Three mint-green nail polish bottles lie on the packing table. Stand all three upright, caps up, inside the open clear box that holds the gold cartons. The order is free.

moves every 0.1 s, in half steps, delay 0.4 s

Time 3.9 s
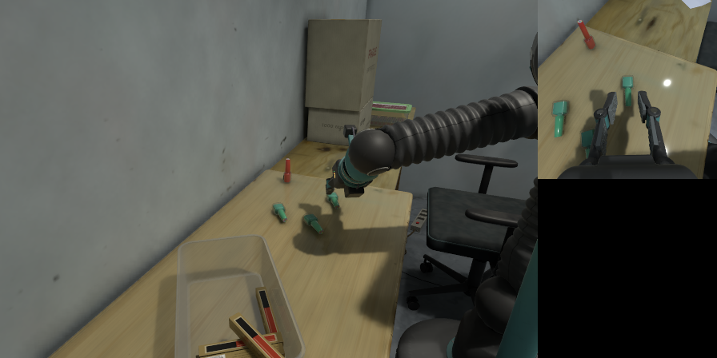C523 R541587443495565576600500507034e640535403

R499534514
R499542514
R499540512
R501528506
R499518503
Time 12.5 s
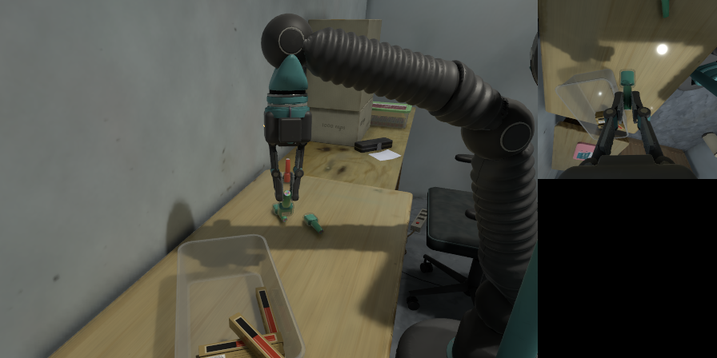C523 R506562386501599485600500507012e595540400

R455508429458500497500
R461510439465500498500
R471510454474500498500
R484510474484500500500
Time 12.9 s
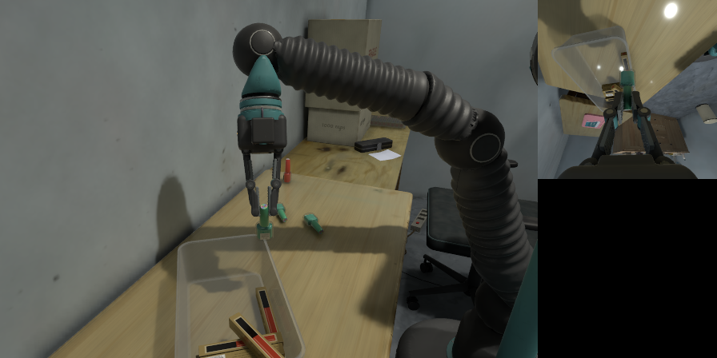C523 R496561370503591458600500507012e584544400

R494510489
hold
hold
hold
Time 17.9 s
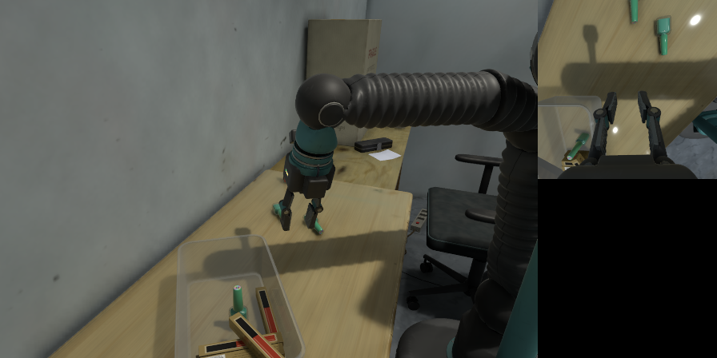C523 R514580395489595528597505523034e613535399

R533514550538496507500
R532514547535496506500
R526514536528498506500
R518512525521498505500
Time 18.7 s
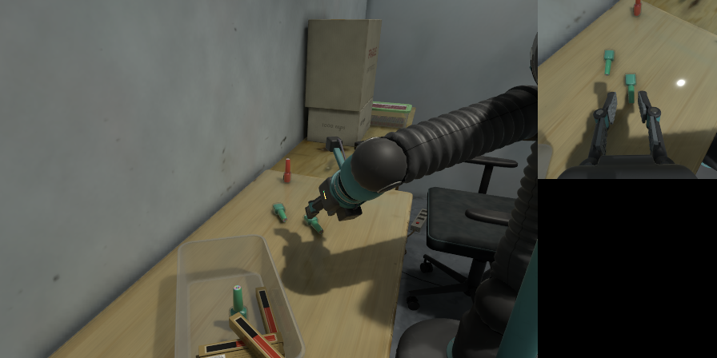C523 R526586414478569568595501530034e631534403

hold
hold
hold
R499518507
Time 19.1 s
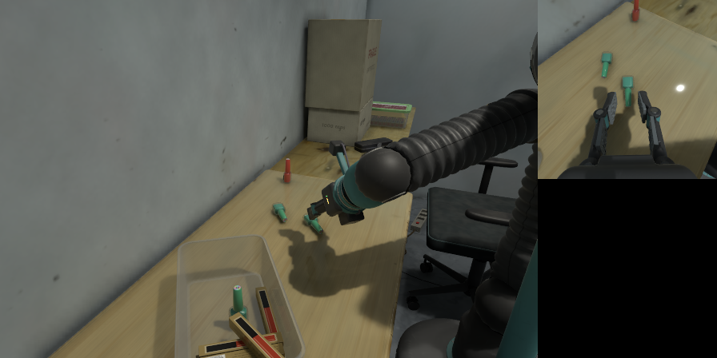C523 R528588415477565572595500531034e632534403

R498536513
R498542513
R498538510
R498530505
R499520503
hold
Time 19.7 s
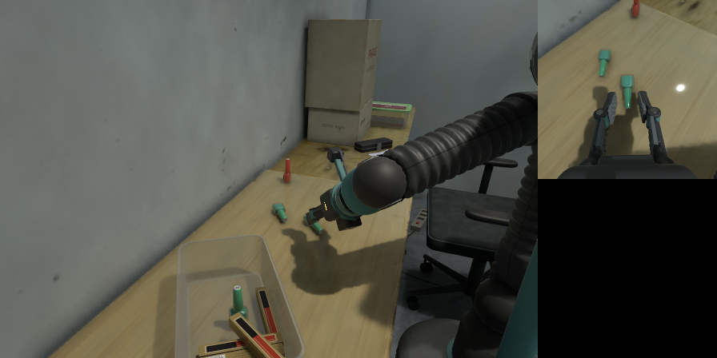C523 R527592417477565572595500530034e631534403

hold
R500500500
hold
hold
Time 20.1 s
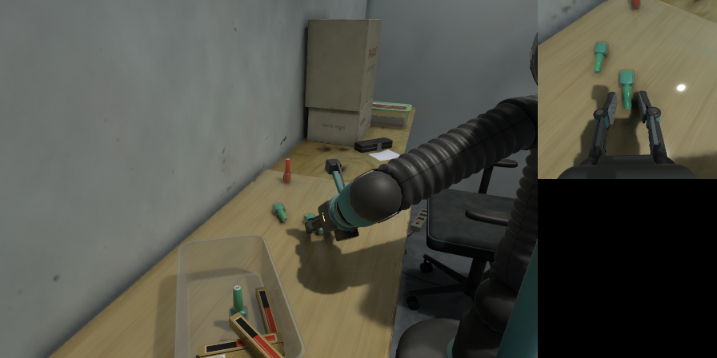C523 R527598418477565572595500531034e630534402

R500500500500500500466
hold
hold
hold
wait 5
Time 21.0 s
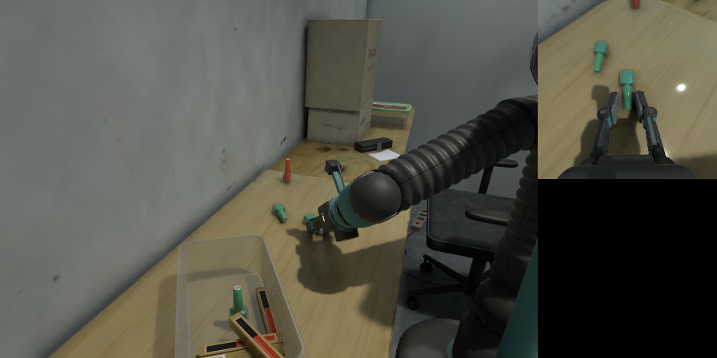C523 R527598418477566572595500531019e630534402

hold
R499486498497502499500
R494472494493504499500
R486458482487510498500
R479450473479516495500
R471448466474520493500
R468450465469522494500
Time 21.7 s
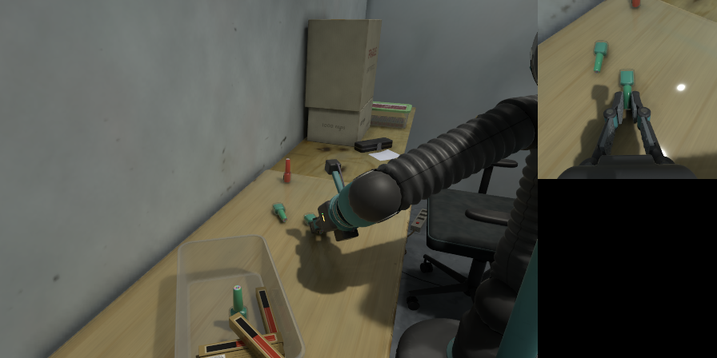C523 R527597418477566572595500530012e630534402

R466454461470522495500
R468454461469522496500
R468456461470524498500
R467458463468524499500
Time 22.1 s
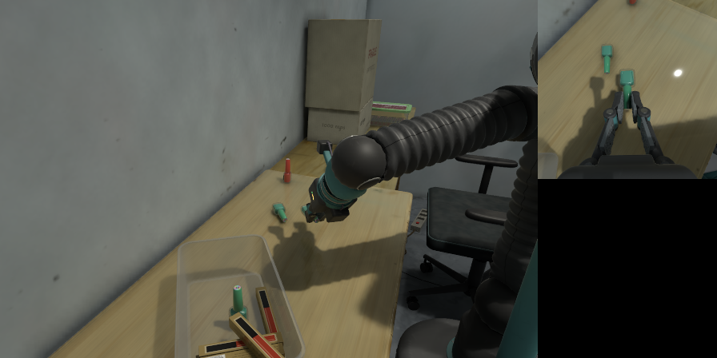C523 R523587413486576563598501520012e624534401

R466462461469522501500
R466464461469522501500
R466466461468524503500
R466470461469524505500
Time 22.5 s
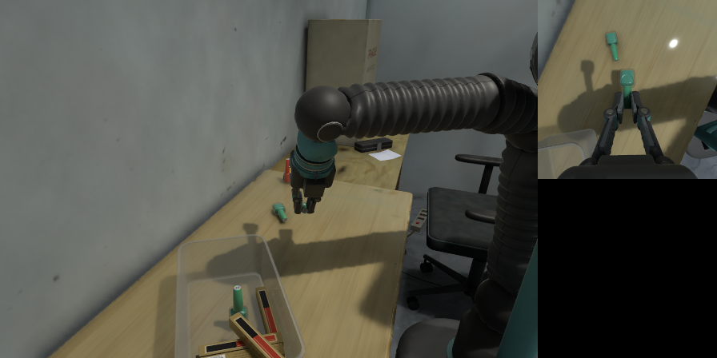C523 R516577404498589546600500503012e611536398

R466472461468524508500
R465476460468522508500
R466480461468522508500
R465484460469524510500
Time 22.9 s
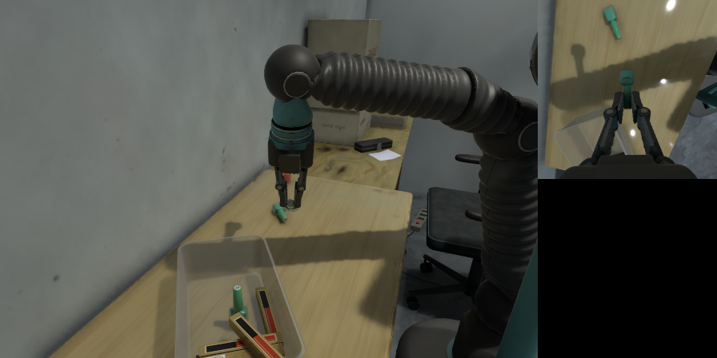C523 R509570397503596527599500489012e599539397

R465486460470524511500
R463488461471522513500
R464492462472522515500
R466494461470524516500
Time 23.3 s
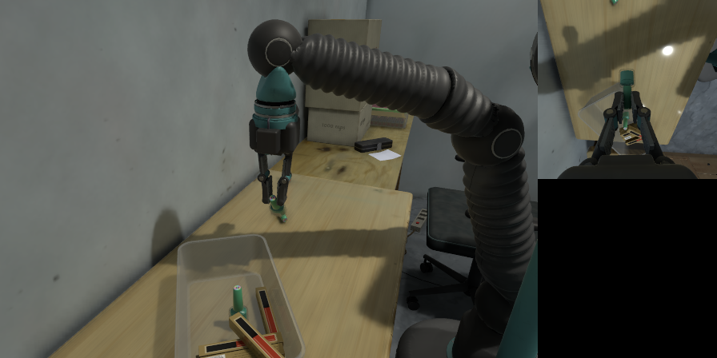C523 R501564388500600501595500470012e590541398

R466496461471524518500
R463498461474524519500
R463500461475524520500
R464502462475522520500
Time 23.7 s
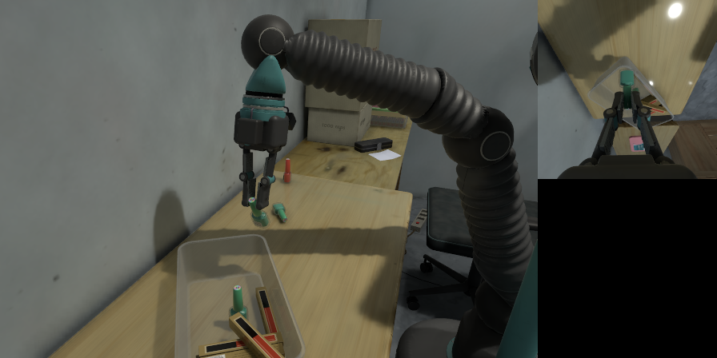C523 R493562379490598481589500454012e588542399

R465504464475522522500
R467506463477522521500
R475508470483518518500
R481510481487512514500
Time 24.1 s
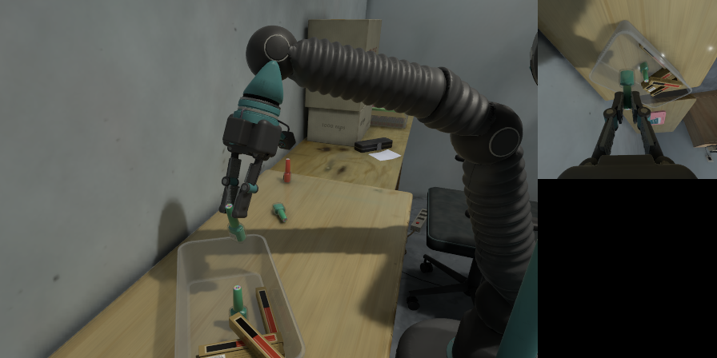C523 R485562371473590465579500439012e592541399

R491508491493506508500
R498508496
hold
hold
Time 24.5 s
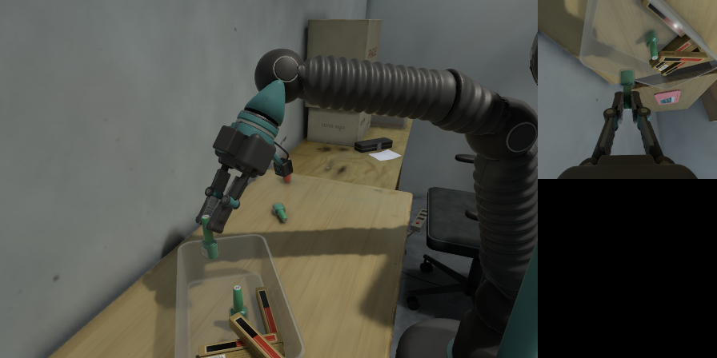C523 R478563364455579457569500428012e598539399

hold
R500524500
R500552500
R500574500
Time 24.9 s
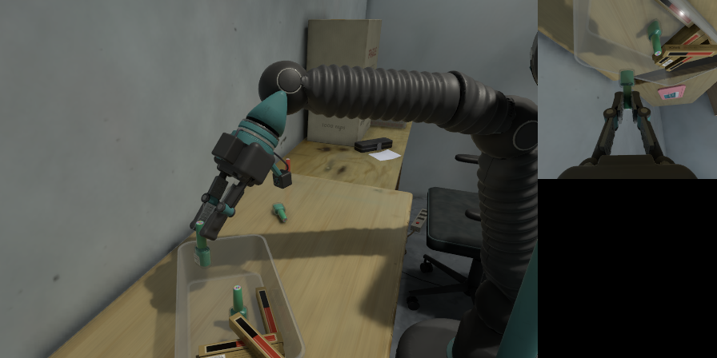C523 R477564362451576456567500426012e600538399

R501580502
R501574502
R501558502
R500536500
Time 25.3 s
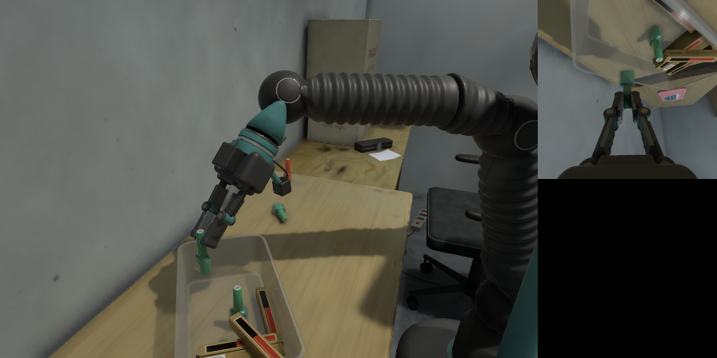C523 R477570362452576456567500426012e600538399

R500520500
R502508499
hold
hold
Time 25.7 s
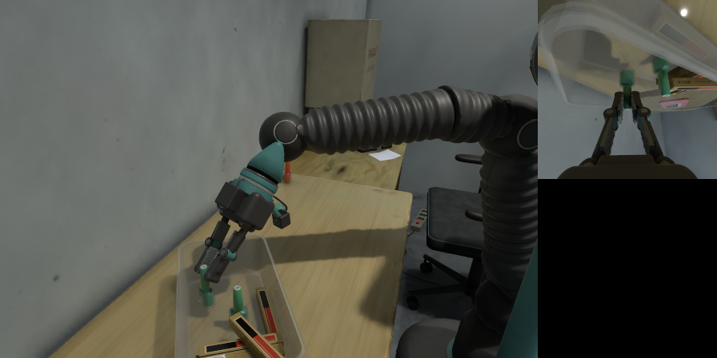C523 R477585363451575456567500426012e601538399

R500502500500502500522
hold
hold
hold
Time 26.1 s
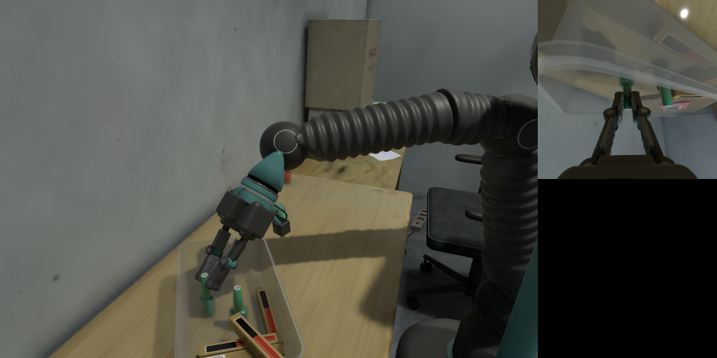C523 R477587363451575456567500426012e601538399

hold
hold
hold
hold
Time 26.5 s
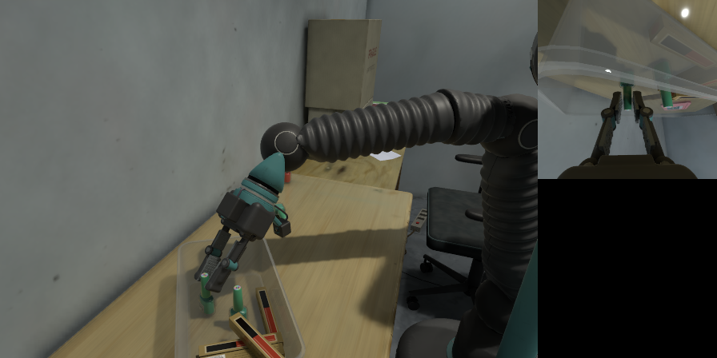C523 R477587363451575456566500425018e602538399

R501484502500498500500
R501466502502498499500
R504454507508494494500
R507452510511488487500
R510460519517484482500
R515470528521480480500
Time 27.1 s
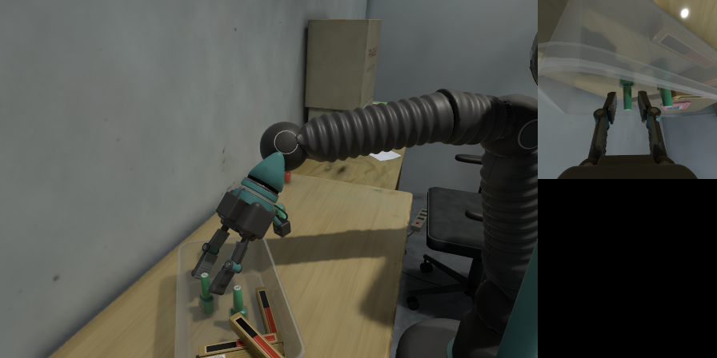C523 R477587363451575456567500425034e602538399

R519478535525478478500
R522480541525478480500
R523482544528478481500
R525484548528476481500
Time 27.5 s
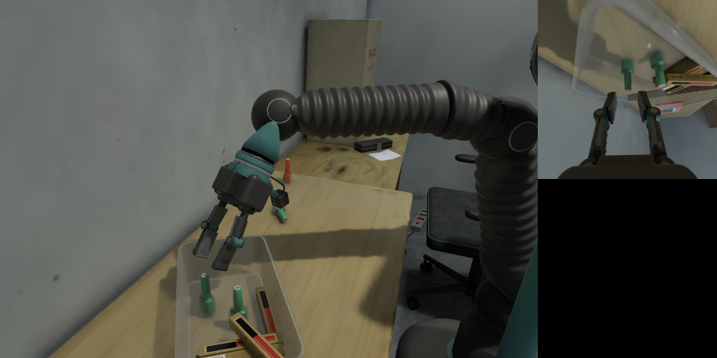C523 R479577365460582459572501431034e597539399

R527486551529476482500
R529490555529478482500
R530492557530478484500
R530496561531478486500
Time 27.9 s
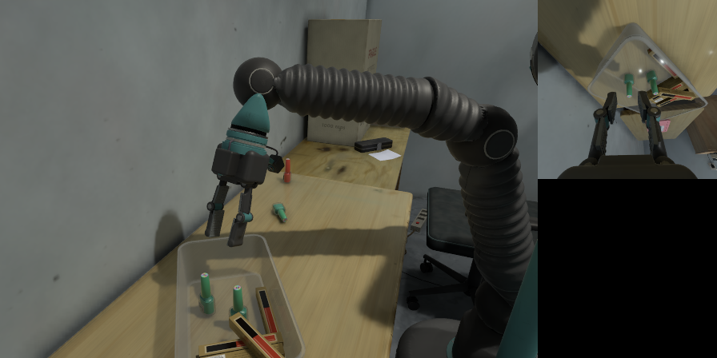C523 R483572373479593471582501443034e588542399

R531498563532476488500
R531502563532476488500
R531506563533478489500
R531508563534478491500
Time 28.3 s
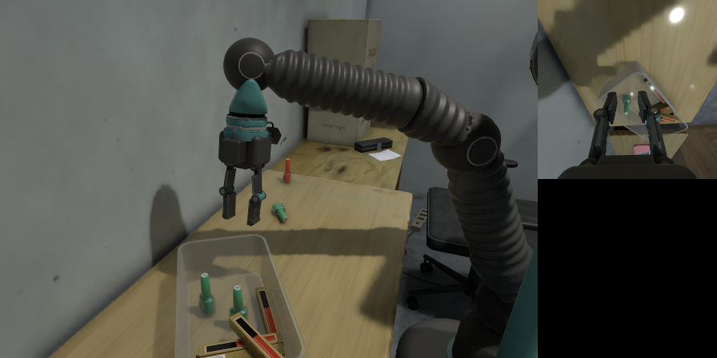C523 R489570384494599489591501458034e583545398

R531510563533476494500
R528516562533476494500
R529518559534478496500
R527522556534478496500
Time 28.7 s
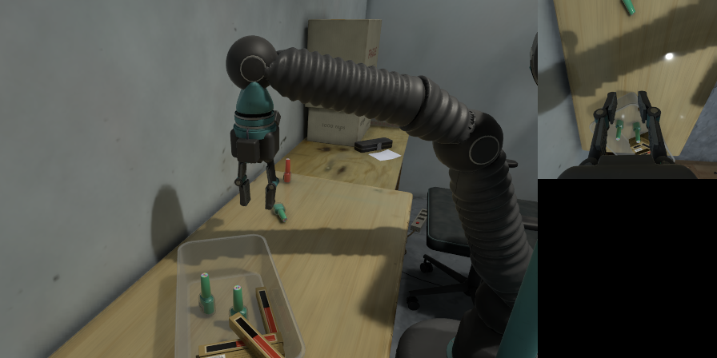C523 R495570397503599511596500473034e585544399

R525524552535476497500
R522528550534476500500
R519528544533478503500
R519528540533478503500
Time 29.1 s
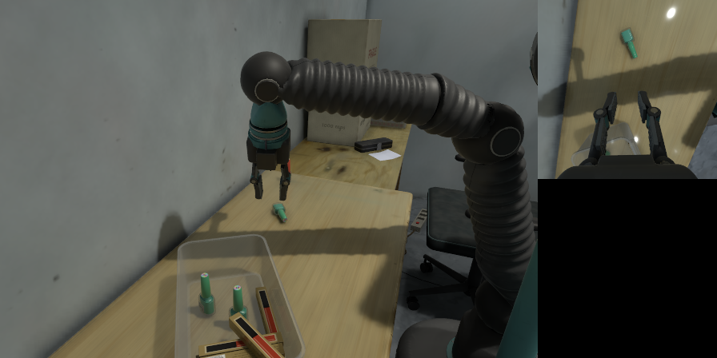C523 R501573410503594534599501489034e593540399

R515530533533478503500
R512530527531478504500
R509530520525482505500
R508524514518488504500
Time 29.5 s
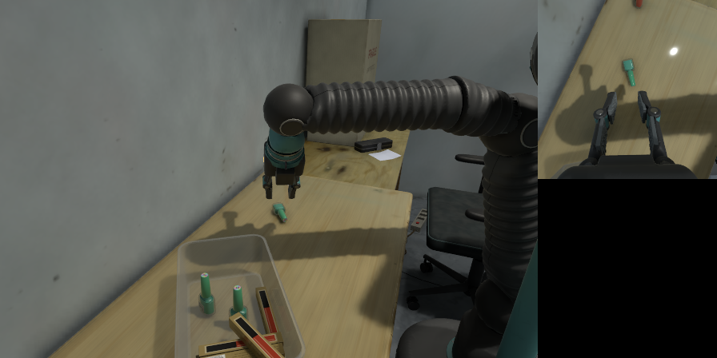C523 R506579421496583556600501506034e604537399

R503516505
R501508502503498501500
R500504500
hold
